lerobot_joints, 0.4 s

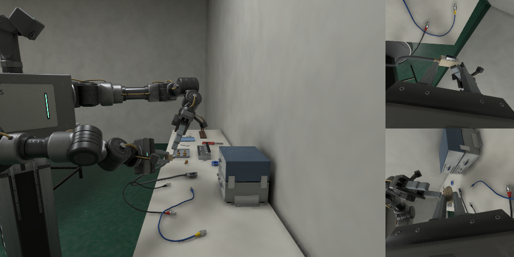R joints 70 -17 -65 44 -44 17 -65, 552 319 234, -9 95 -30, 35 -25 -90, 17. L joints 90 72 -81 97 -63 31 -4, 533 388 267, 25 -66 -70, 69 -39 61, 54. Torso joints 752. Camera 1137 -153 493, -68 71 -20, 72 69 1
{"right_j1.pos": 70.1, "right_j2.pos": -17.0, "right_j3.pos": -65.4, "right_j4.pos": 44.0, "right_j5.pos": -43.6, "right_j6.pos": 17.1, "right_j7.pos": -65.4, "right_grip.pos": 15, "left_j1.pos": 89.8, "left_j2.pos": 71.9, "left_j3.pos": -81.0, "left_j4.pos": 96.5, "left_j5.pos": -62.8, "left_j6.pos": 30.6, "left_j7.pos": -3.6, "left_grip.pos": 49, "t1.pos": 751.7}

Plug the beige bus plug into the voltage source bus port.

{"right_j1.pos": 70.1, "right_j2.pos": -16.2, "right_j3.pos": -71.8, "right_j4.pos": 46.1, "right_j5.pos": -34.9, "right_j6.pos": 18.7, "right_j7.pos": -54.8, "right_grip.pos": 0, "left_j1.pos": 85.6, "left_j2.pos": 77.9, "left_j3.pos": -79.0, "left_j4.pos": 103.6, "left_j5.pos": -53.7, "left_j6.pos": 25.0, "left_j7.pos": 3.0, "left_grip.pos": 49, "t1.pos": 752.1}
